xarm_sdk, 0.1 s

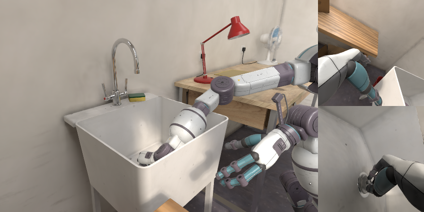R 937 -85 581, -13 -54 -83, 88 -46 16, 12, tips 20 38 153, 30 75 155, 6 66 153. L 689 304 897, 72 -40 -56, -40 -91 13, 119, tips 21 13 152, 30 -130 154, 6 -130 154. Camera 891 826 1267, 0 -94 -35, -100 0 0
right.set_servo_cartesian([936.9, -84.8, 580.6, 169.2, 32.3, 56.7])
right.set_gripper_position(87)
right.move_thumb(20.5, 37.7, 153.3)
right.move_index(30.1, 75.0, 155.4)
right.move_middle(5.8, 65.7, 153.1)
left.set_servo_cartesian([689.0, 303.9, 897.2, 166.5, -54.7, -12.7])
left.set_gripper_position(850)
left.move_thumb(21.4, 13.5, 151.9)
left.move_index(29.9, -129.6, 153.6)
left.move_middle(5.8, -130.1, 154.5)

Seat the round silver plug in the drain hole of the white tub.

right.set_servo_cartesian([937.0, -84.8, 591.6, 169.1, 32.3, 56.6])
right.set_gripper_position(100)
right.move_thumb(20.5, 36.7, 153.3)
right.move_index(30.1, 75.4, 155.3)
right.move_middle(5.8, 67.5, 153.0)
left.set_servo_cartesian([689.0, 303.8, 897.3, 166.5, -54.7, -12.7])
left.move_thumb(21.3, 13.5, 151.9)
